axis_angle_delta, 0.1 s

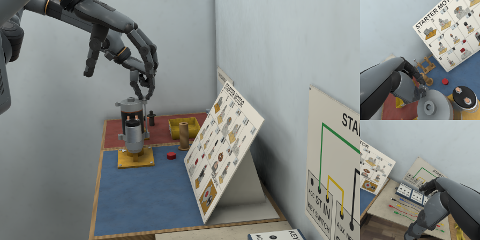R 501 -219 1286, 0 0 -100, 100 0 0, 96, tips 17 -13 122, 29 106 123, 6 107 125, -18 107 121. L 443 435 1062, 1 0 -100, -99 -17 -1, 0, tips 15 -35 123, 24 -57 124, 6 -45 63, -14 -42 56. Base. Camera 676 -1080 1461, -7 95 -31, 100 6 -5

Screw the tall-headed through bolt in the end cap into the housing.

right position: 0.1 -0.1 -0.1; rotation: 0.72 0.69 0.00 0.1
left position: 0.2 -0.2 0.1; rotation: -0.01 0.01 1.00 0.5; thumb: 0.3 -0.7 -0.2; index: 0.0 0.5 -0.2; middle: 0.0 0.0 0.1; ring: 0.0 0.0 0.0
base: 0.0 0.0 0.0
